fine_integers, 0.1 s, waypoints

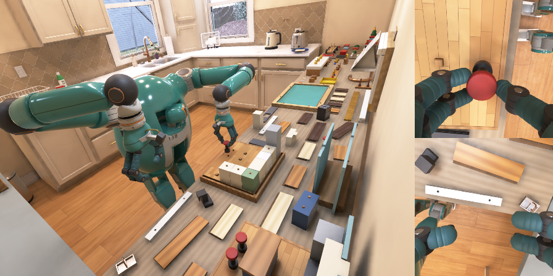R 399 -362 277, 0 1 -100, 26 -97 -1, 48, tips 0 -33 131, 12 32 131, -12 32 131. L 365 75 109, 0 0 -100, -100 0 0, 21, tips 0 19 145, 12 -20 146, -12 -17 146. Base. Camera 841 -621 639, -55 66 -51, 81 58 -13
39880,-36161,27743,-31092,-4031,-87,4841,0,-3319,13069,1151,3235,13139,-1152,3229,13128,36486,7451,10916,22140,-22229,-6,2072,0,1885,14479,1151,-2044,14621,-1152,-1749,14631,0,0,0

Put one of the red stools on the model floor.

39916,-36110,27754,-31097,-4232,-196,4910,0,-3325,13059,1152,3266,13148,-1152,3244,13122,36597,7456,10202,22196,-22206,-40,649,0,654,13994,1152,-906,14232,-1152,-1010,14391,-6,-42,10
